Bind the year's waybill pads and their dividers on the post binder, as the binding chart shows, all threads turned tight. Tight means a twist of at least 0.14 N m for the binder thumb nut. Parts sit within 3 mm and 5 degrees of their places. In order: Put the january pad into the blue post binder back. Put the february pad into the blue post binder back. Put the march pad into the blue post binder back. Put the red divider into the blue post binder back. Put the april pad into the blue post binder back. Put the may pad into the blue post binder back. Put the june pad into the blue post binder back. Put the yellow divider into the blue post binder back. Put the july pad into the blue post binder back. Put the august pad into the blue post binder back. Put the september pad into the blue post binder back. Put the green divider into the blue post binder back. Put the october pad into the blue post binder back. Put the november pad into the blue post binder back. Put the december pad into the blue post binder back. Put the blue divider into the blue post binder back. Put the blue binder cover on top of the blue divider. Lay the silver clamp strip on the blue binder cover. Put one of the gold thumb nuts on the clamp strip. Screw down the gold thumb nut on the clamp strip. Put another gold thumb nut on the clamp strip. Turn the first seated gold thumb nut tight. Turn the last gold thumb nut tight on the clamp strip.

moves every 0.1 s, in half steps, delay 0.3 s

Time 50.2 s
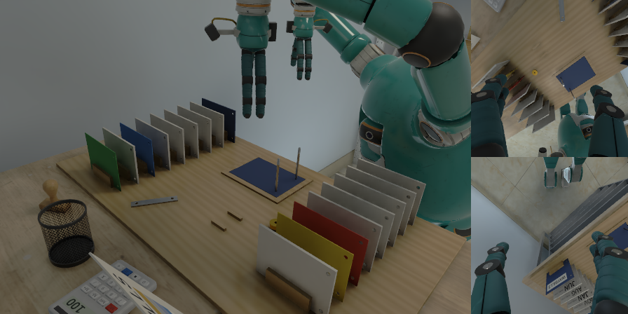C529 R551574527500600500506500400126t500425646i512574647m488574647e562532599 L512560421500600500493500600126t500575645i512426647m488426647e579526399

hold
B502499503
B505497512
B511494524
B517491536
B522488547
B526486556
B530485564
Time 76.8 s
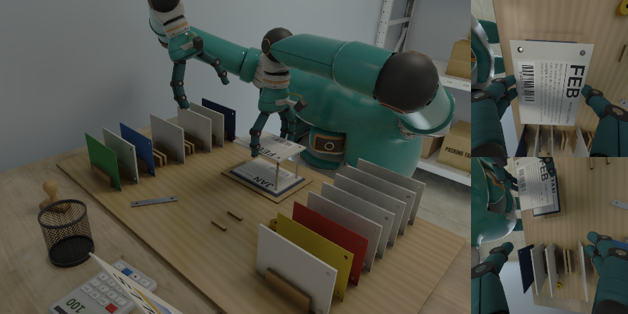C529 R485576474539592494427527437116t500433645i512566647m488566647e456555545 L528602454501600501429501429099t500558646i512442647m488442647e571544393

L500556500
L500548500t500484501i500514501m500513501
L500534500t500495501i500505501m500504501
L500520500t500501500i500499500m500499500
L500510500t500502500i500498500m500498500
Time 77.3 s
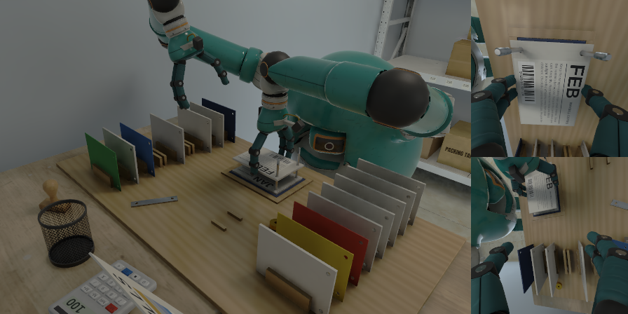C529 R485576474539592494427527437116t500433645i512566647m488566647e456555545 L528616454501600501429501429099t500559646i512442647m488442647e568552391

Lt500503500i500497500m500497500
Lt500503500i500496500m500496500
Lt500506500i500494500m500494500
hold
Lt500503500
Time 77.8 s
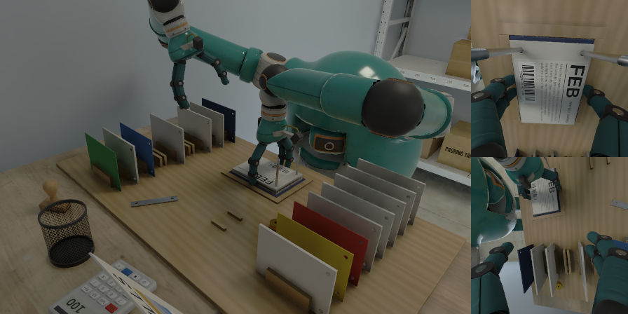C529 R485576474539592494427527437116t500433645i512566647m488566647e456555545 L528620454501600501429501429106t500562646i512439647m488439647e567553391

L500496500
L500484500
L500464500
L500438500
L502416498t500496500i500504500m500504500
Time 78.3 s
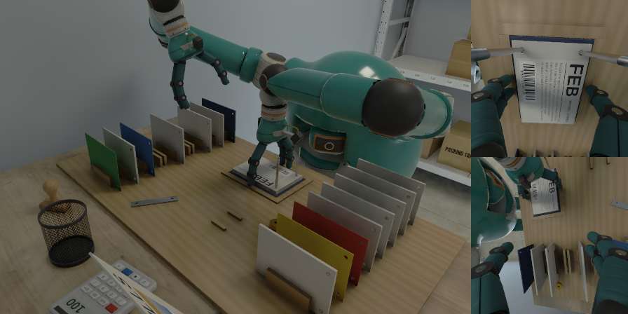C529 R485576474539592494427527437116t500433645i512566647m488566647e456555545 L528620454501600501429501429116t500567646i512434647m488434647e568552391

L505402490e532450502
L512402473502500502500t500491500i500509500m500509500e548454493
L526420446506500506500t500490500i500511500m500510500
L539446423509498509500t500491500i500511500m500510500
L546474407511498511500t500494500i500511500m500510500
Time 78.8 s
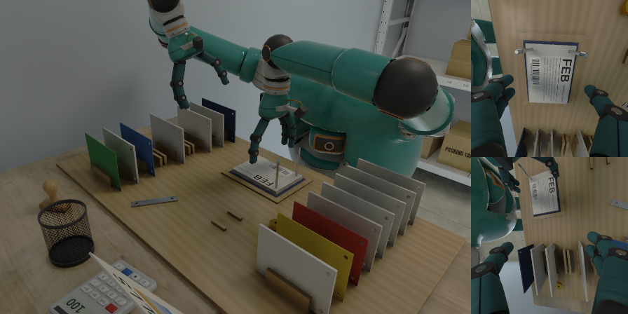C529 R485576474539592494427527437116t500433645i512566647m488566647e456555545 L529599453500600501429501429109t500564646i512438647m488438647e575541391

L547494401511500511500t500495500i500511500m500510500
L549502398511500511500t500494500i500511500m500511500
L549504398511500511500t500493500i500511500m500511500
L549504398511500511500t500492500i500512500m500511500
L549504398511500511500t500492500i500512500m500512500
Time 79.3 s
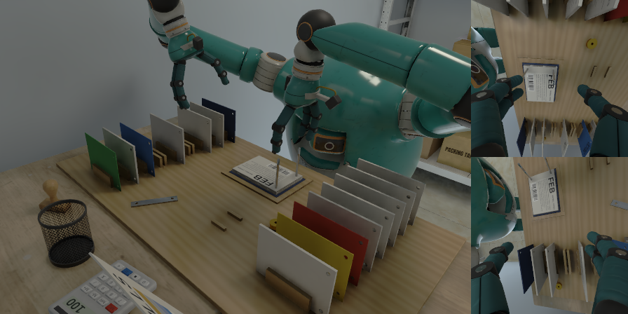C529 R485576474539592494427527437116t500433645i512566647m488566647e456555545 L540589430490599511430501429082t500553646i512454647m488453647e606548377

L549504400511500511500t500492500i500512500m500512500e615522512
L549504400511500511500t500491500i500512500m500513500e600514521
L549504398511500511500t500488500i500513500m500513500e586512524
L547504403509500511500t500488500i500511500m500512500
L542504415509500509500t500488500i500506500m500507500
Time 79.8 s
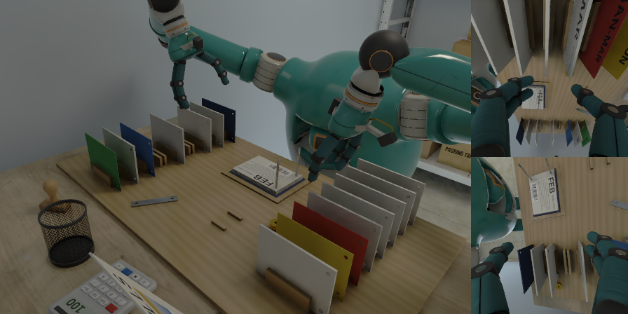C529 R485576474539592494427527437116t500433645i512566647m488566647e456555545 L553590402479595522430501429054t500541646i512471647m488469647e639556377

L532504436507500508500t500487499i500504499m500505499
L516502467t500496499m500503499
L503500492500500500500t500495498i500506498m500506498
Lt500496500i500501500m500501500
Lt500497501i500499501
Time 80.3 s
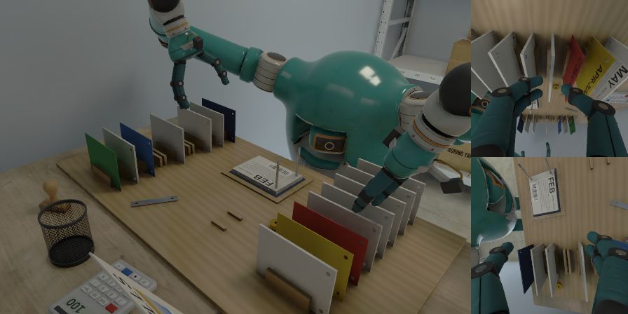C529 R485576474539592494427527437116t500433645i512566647m488566647e456555545 L563591380470590530430500429024t500523645i512483647m488483647e651558382

Lt500497501i500498501m500498501
Lt500498500i500501500m500501500
Lt500498500i500499500m500499500
hold
Li500499500
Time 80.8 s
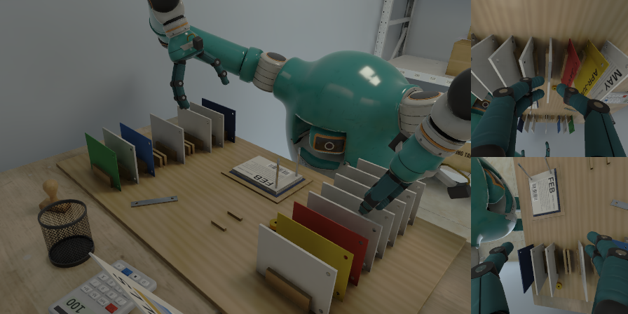C529 R485576474539592494427527437116t500433645i512566647m488566647e456555545 L563591380470591530430500429017t500518645i512484647m488485647e650558382

hold
R504500498500500502500 L500508500
R513500489497500508500 L498526500
R527498480491500517500 L500544500
R540498469486502525500 L500548500
R547498461482502531500e506474474 L500542500t500495500i500505500m500505500
R551498458482500533500 L500528498
R551498460482500533500 L502514500t500495500i500505500m500505500
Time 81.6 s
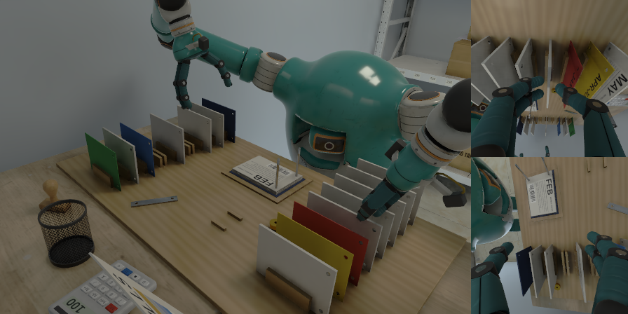C529 R489576471530595490425517436116t500433645i512566647m488566647e456553541 L563598380470591530430501429017t500518645i512484647m488484647e652559382

R551498460482500533500 Lt500495500i500505500m500505500
R551498460482500533500 L500502500t500495500i500505500m500505500
R551498458482502533500 Lt500495500i500505500m500505500
R551498458482502531500 Lt500500499i500501500m500503500
R551500460482500531500 L500500500t500493496i500505497m500505497
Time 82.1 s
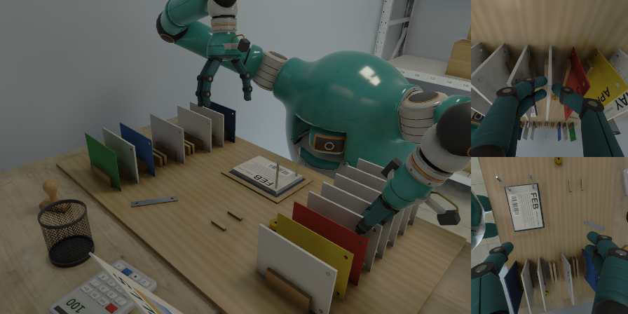C529 R502576459499597474425482436116t500433645i512566647m488566647e460544527 L563603380470591530430500429004t500511645i512490647m488490647e652559382

R551500460482500533500e547454431 Lt500484491i500512494m500512494
R551500458482500533500e557452428 Lt500475486i500518490m500518490
R551500458482500533500 L500490500i500518491
R551502460482500533500 L496468502m500518491
R546502463484500529500 L489442509
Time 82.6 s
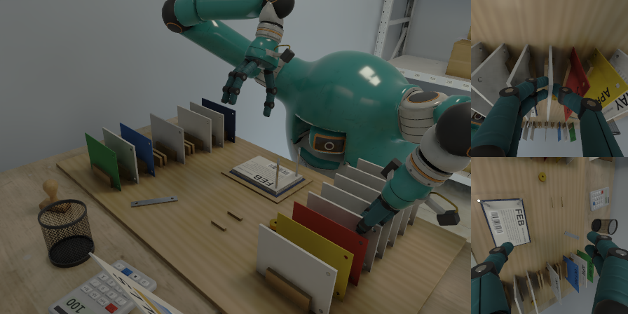C529 R516575447469586459435450443116t500433645i512566647m488566647e472532507 L563603380470591530430500429000t500509645i512492646m488492646e652559382

R530500474489500521500 L476422524
R515500487493500511500 L460412537
R506500496496500504500 L453408545e441480482
L455416545504500496500
L459440539513500487500
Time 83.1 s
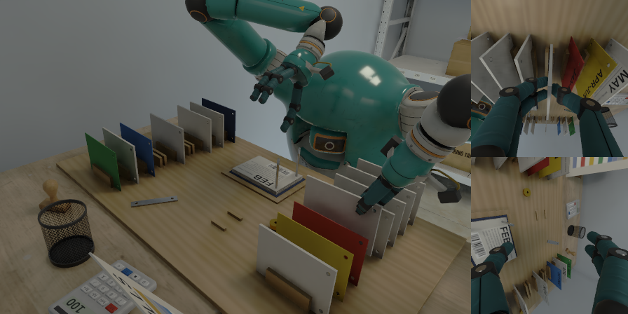C529 R527575438449569449451428451116t500433645i512566647m488566647e487525493 L559589383470591530430500429000t500508644i512492646m488492646e645557379

L462468531523500480500
L468494524526500476500
L475508518528500474500
L479512515528500474500
L475512520528500474500
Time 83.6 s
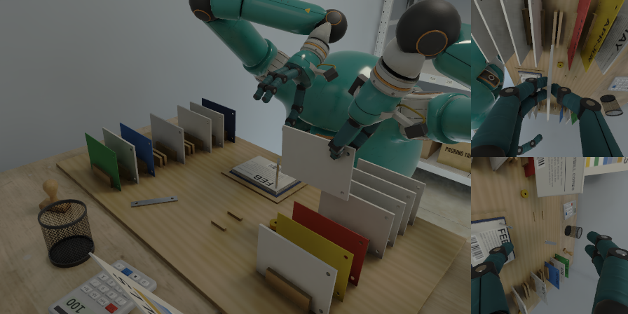C529 R527575438448568448452427452116t500433645i512566647m488566647e487525492 L548573394480590540431516430000t500508644i512492646m488492646e625554375

L468510532528500474500
L457506545528500474500
L444500564524500476500
L439494574521500479500e423498513
L446490568517500485500
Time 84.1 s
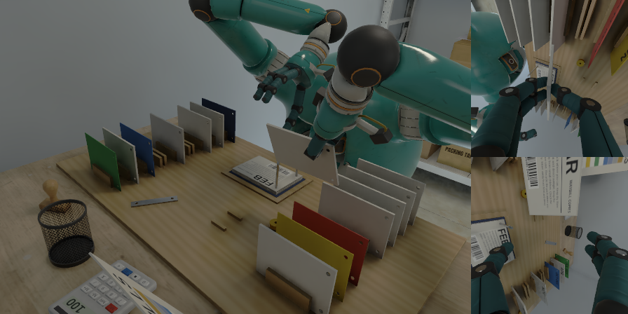C529 R527575438448568448452427452116t500433645i512566647m488566647e487525492 L541575401502578563439551439000t500508644i512492646m488492646e607557374

L459490551511500491500
L480496525
hold
hold
hold
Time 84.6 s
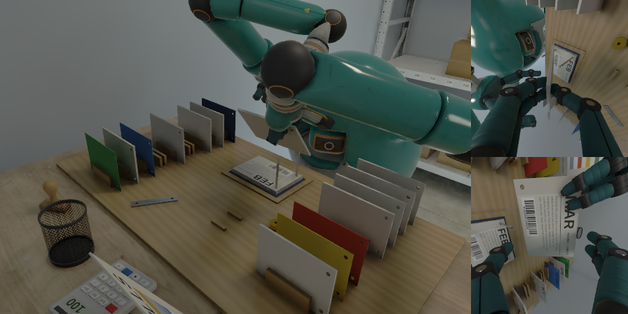C529 R527575438448568448452427452116t500433645i512566647m488566647e487525492 L528573418514566574448568448000t500508644i512492646m488492646e591557377

hold
hold
hold
R493514490488498505500
R487526481481496509500
R484528477486496507500
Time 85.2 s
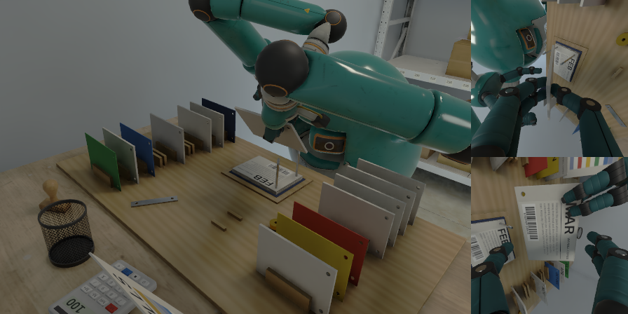C529 R527575438449568448452427452116t500433645i512566647m488566647e487525492 L528573418514566574448568448000t500508644i512492646m488492646e592557377

R487522479494498502500t500504500i500496500m500497500
R491514487t500512500i500488500m500489500 Lt500479488m500519490
R496504496t500512500i500488500m500489500
Rt500505501i500500501m500501500
Rt500503502i500498501m500499501
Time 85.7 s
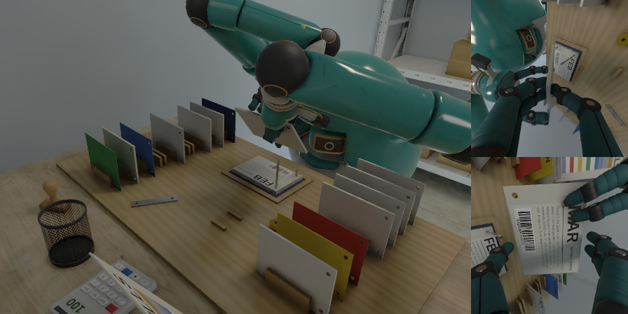C529 R523581432447560441457420458108t500437645i512562647m488562647e485529490 L528573418514566574448568448000t500508644i512492646m488492646e592557377

Rt500511503i500491502m500492502
Rt500519502i500483502m500484502
Rt500519501
Rt500521500i500483501m500485501
hold
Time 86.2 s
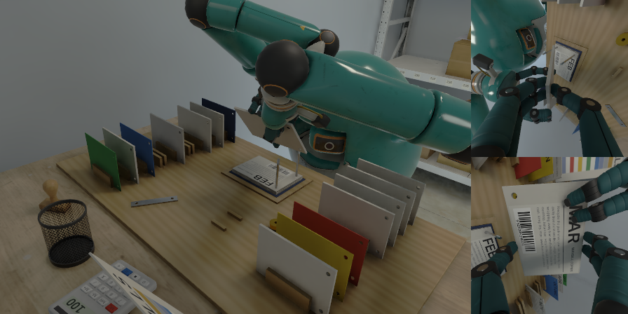C529 R523581433447560441457420458100t500442647i512558647m488558648e485529490 L528573418513566574448568448000t500508644i512492646m488492646e592557377

hold
Lt500484492i500514494m500514493
L500498498t500494498i500505498m500505498
Lt500501500i500499500m500499500
L500498498t500502500i500498500m500498500
L499492492t500503500i500497500m500497500
R500502502502500498500 L499486482t500504499i500496499m500496499
R497506512507500491500 L505484460494500502500t500506500i500495500m500494500
R494510524515500485500 L516488439485500509500
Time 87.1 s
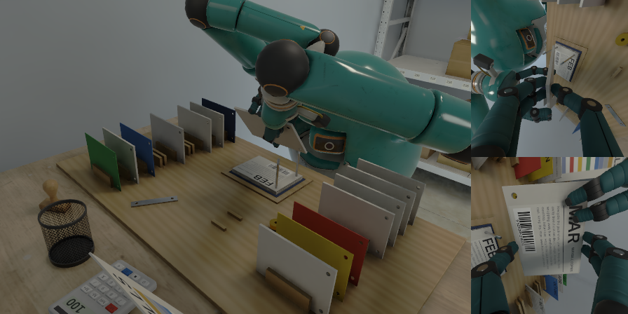C529 R523581432447560441457420458099t500442646i512558647m488558648e485529490 L528572417513566574448568448004t500511645i512489646m488490647e591556377

R492514535523500480500e470506530 L531508432477502516500i500497501
R493520541528500476500 L545528431471504518500
R491522543528500474500 L552538432467504518500
R489520543528500474500 L552540432465504520500i500499500
R489520543530500474500 L550538432465504520500
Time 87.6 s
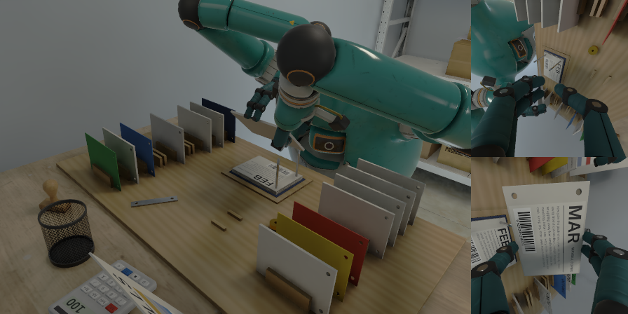C529 R522584440457576452446435446099t500442646i512558647m488558648e478531496 L534573401507578562441554439015t500517645i512484647m488484646e599554375

R491522543530500474500 L550538432467502518500t500501501
R491522541528500476500 L550538432467502518500
R489522541528500476500 L550540432467504520500
R489522543530500474500 L546536441471504518500
R489522541528500476500 L537528453477502514500
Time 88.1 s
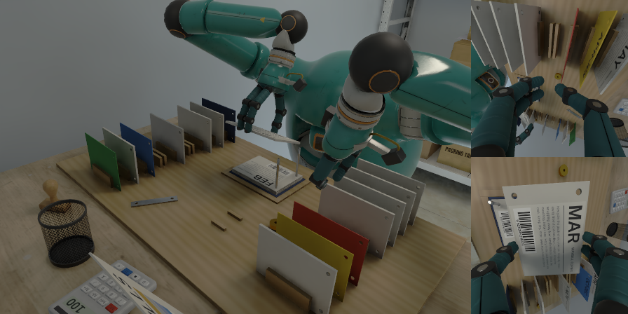C529 R520591452478594475434467433099t500442646i512558647m488558648e468539505 L547585382492593535432520429017t500518646i512484647m488484647e621557373

R490518533523502480500 L520514473486502507500
R494512522517502485500 L507504491494500502500
R497506512510500493500
L500500500
hold
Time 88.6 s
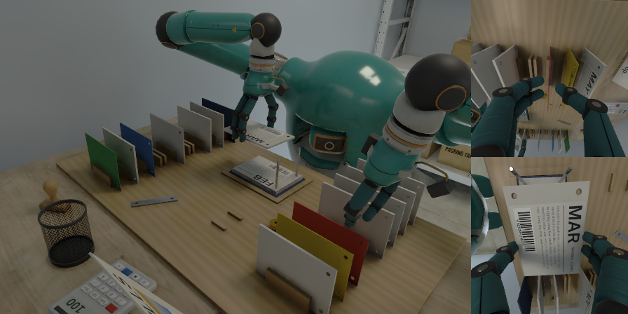C529 R518596462499600497430497429099t500442646i512558647m488558648e462547511 L555591371482597518430500429017t500518646i512484647m488484647e635558375

R500500498500500500500
hold
R500500500
hold
hold
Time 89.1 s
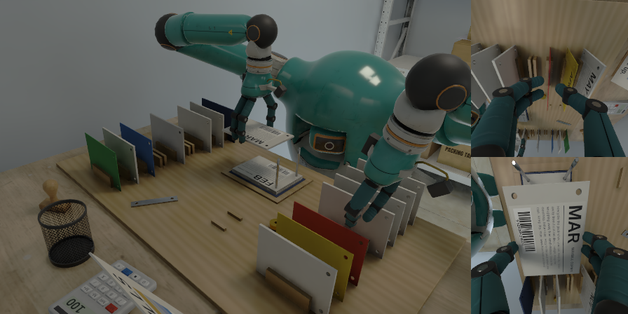C529 R518596463499600499430499429099t500442646i512558647m488558648e461547511 L555591371482597518430500429017t500518646i512484647m488484647e635558375

hold
R513502487 L498522502
R526506474 L496544502e508504501
R532508468500502500500 L500552500
R530508472e520492463 L500544500t500495500i500505500m500504500
R519508483 L500532500500502500500t500494500m500505500
R506508496 L500516500t500494500i500505500m500505500
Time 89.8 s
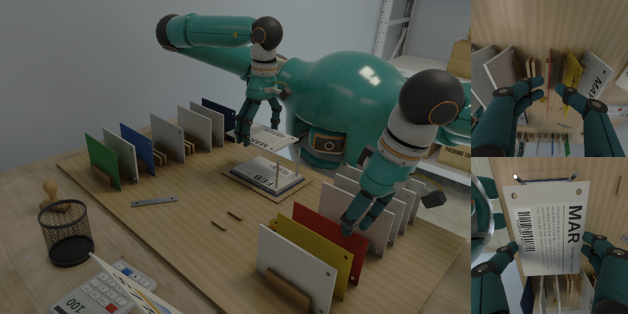C529 R522598458499600499429499429099t500442646i512558647m488558648e464547504 L554598371482597518430500429017t500518646i512484647m488484647e637559376

R500508500 Lt500494500i500506500m500505500
R500506500 L500502500t500494500i500506500m500505500
R500506500 Lt500494500i500506500m500505500
L500500500i500505500m500505500
Lt500494497i500505498m500503498
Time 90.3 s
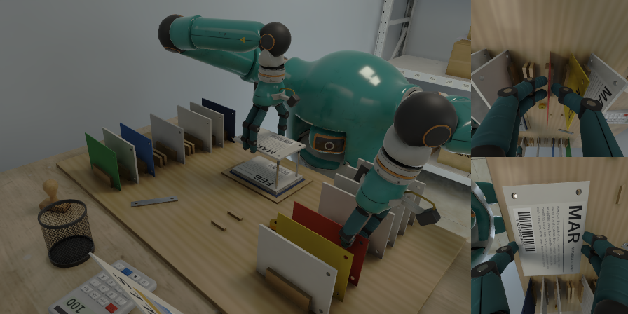C529 R525600456499600499429499430099t500442646i512558647m488558648e465547501 L554603372482597518429500429002t500509646i512491647m488490647e637560376

R500502500 Lt500485492i500512494m500510495
Lt500477486i500518490m500516491
R502502500 Lt500476484i500519489m500518490
Lt500476485i500520489m500519490
Lm500518491
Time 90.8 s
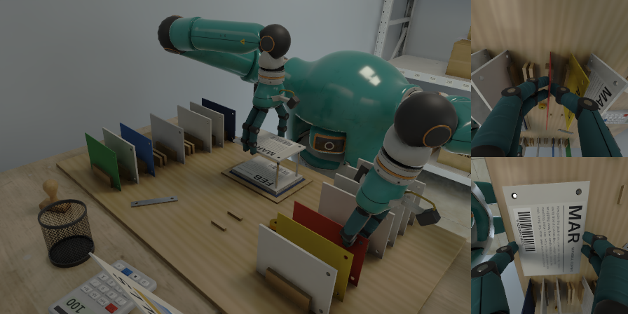C529 R525601456499600499429499430099t500442646i512558647m488558648e465547501 L554603371482597518429500429000t500507645i512493647m488493646e637560375

R498500500 Li500520490
hold
hold
R500500500
hold
hold
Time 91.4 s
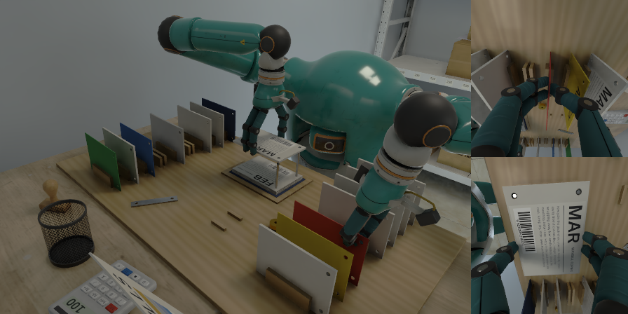C529 R525601456499600499429499430099t500442646i512558647m488558648e465547501 L554603372482597518429500429000t500506645i512493646m488493646e637560375

R500518500 L498476502
R500538500 L492448507
R500550500 L479426519
R500556500 L464416533
R500554500 L457410541
R500548500t500515501i500487501m500488501 L457412543
R500534500t500505501i500496501m500496501 L464428537
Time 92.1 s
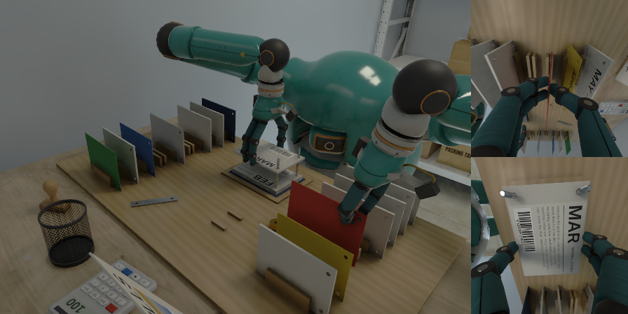C529 R525611456499600499429499430099t500442646i512558647m488558648e464553499 L550588376482597518429500429000t500506645i512493646m488493646e631557375

R500520500t500499500i500501500m500501500 L476448526
R502508500t500498500i500502500m500502500 L487472513
Rt500497500i500503500m500503500
R500500500t500496500i500504500m500504500
Rt500494500i500505500m500505500
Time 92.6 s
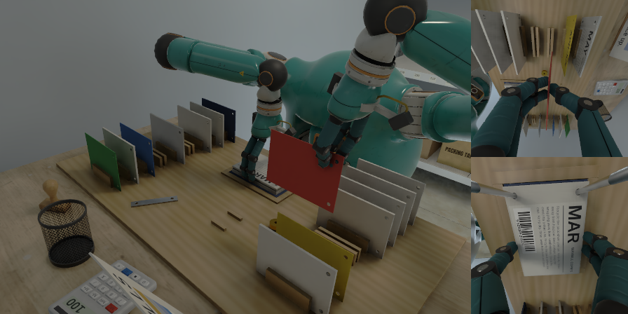C529 R525619456499600499429499429103t500440646i512560647m488560648e463557498 L542571384482597518429500429000t500506645i512493646m488493646e618551375

Rm500503499
Rt500497499i500502499m500502499
R500496500
R500484500
R500464500i500501500 L504506498e508498501
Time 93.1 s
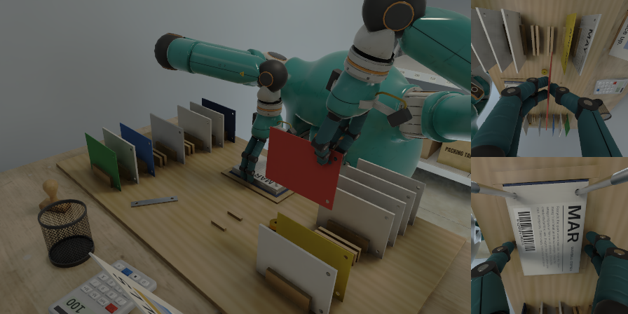C529 R525619456499600499429499429115t500433646i512565647m488565647e463558498 L542571384482597518429500429000t500506645i512493646m488493646e618551375

R500434500 L513524487e524504500
R500412496496500502500 L521542479
R503400490491498509500e523436510 L528556472
R505404482485498517500 L530562470
R506424476480496523500 L532564470
